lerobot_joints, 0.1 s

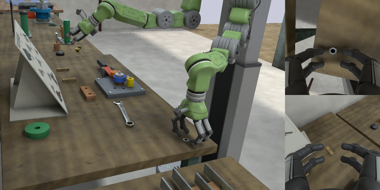R joints -3 1 78 27 125 83 -71, 706 -282 1060, 58 -46 -67, -61 -79 0, 39, tips 19 -27 130, 18 28 130, -18 27 130, -18 -28 130. L joints 38 10 57 30 42 -121 109, 484 506 898, 0 0 -100, 27 -96 0, 39, tips 19 28 131, 18 -27 131, -18 -28 131, -18 28 131. Torso joints 757. Base. Camera 1017 1225 1424, -40 -83 -39, -91 41 7
{"right_j1.pos": -3.4, "right_j2.pos": 0.9, "right_j3.pos": 78.5, "right_j4.pos": 26.9, "right_j5.pos": 124.7, "right_j6.pos": 82.7, "right_j7.pos": -71.3, "right_grip.pos": 31, "right_thumb_x.pos": 18.6, "right_thumb_y.pos": -27.0, "right_thumb_z.pos": 130.1, "right_index_x.pos": 18.4, "right_index_y.pos": 27.5, "right_index_z.pos": 130.2, "right_middle_x.pos": -18.4, "right_middle_y.pos": 27.5, "right_middle_z.pos": 130.1, "right_ring_x.pos": -18.4, "right_ring_y.pos": -27.8, "right_ring_z.pos": 130.4, "left_j1.pos": 37.6, "left_j2.pos": 10.0, "left_j3.pos": 57.3, "left_j4.pos": 30.4, "left_j5.pos": 41.6, "left_j6.pos": -120.7, "left_j7.pos": 109.4, "left_grip.pos": 31, "left_thumb_x.pos": 18.5, "left_thumb_y.pos": 28.0, "left_thumb_z.pos": 130.9, "left_index_x.pos": 18.4, "left_index_y.pos": -27.0, "left_index_z.pos": 130.6, "left_middle_x.pos": -18.4, "left_middle_y.pos": -27.7, "left_middle_z.pos": 130.6, "left_ring_x.pos": -18.4, "left_ring_y.pos": 27.6, "left_ring_z.pos": 130.6, "t1.pos": 756.9, "forward.pos": 0.0, "left.pos": 0.0, "turn_left.pos": 0.0}

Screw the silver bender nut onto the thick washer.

{"right_j1.pos": -3.5, "right_j2.pos": 0.9, "right_j3.pos": 78.5, "right_j4.pos": 26.9, "right_j5.pos": 124.6, "right_j6.pos": 82.8, "right_j7.pos": -71.2, "right_grip.pos": 31, "right_thumb_x.pos": 18.7, "right_thumb_y.pos": -27.0, "right_thumb_z.pos": 130.1, "right_index_x.pos": 18.4, "right_index_y.pos": 27.8, "right_index_z.pos": 130.1, "right_middle_x.pos": -18.4, "right_middle_y.pos": 28.3, "right_middle_z.pos": 130.1, "right_ring_x.pos": -18.4, "right_ring_y.pos": -27.6, "right_ring_z.pos": 130.3, "left_j1.pos": 37.7, "left_j2.pos": 10.2, "left_j3.pos": 56.0, "left_j4.pos": 30.6, "left_j5.pos": 40.9, "left_j6.pos": -119.4, "left_j7.pos": 107.5, "left_grip.pos": 31, "left_thumb_x.pos": 18.6, "left_thumb_y.pos": 28.3, "left_thumb_z.pos": 130.8, "left_index_x.pos": 18.4, "left_index_y.pos": -27.3, "left_index_z.pos": 130.7, "left_middle_x.pos": -18.4, "left_middle_y.pos": -28.0, "left_middle_z.pos": 130.7, "left_ring_x.pos": -18.4, "left_ring_y.pos": 27.8, "left_ring_z.pos": 130.7, "t1.pos": 756.9, "forward.pos": 0.0, "left.pos": 0.0, "turn_left.pos": 0.0}
